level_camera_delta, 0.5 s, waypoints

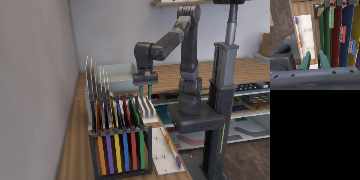R 30 446 939, 0 100 0, -99 0 -17, 26. Base. Camera 766, -2 40 92, 100 5 0

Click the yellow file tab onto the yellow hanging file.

R600559515500500499500 B500500500
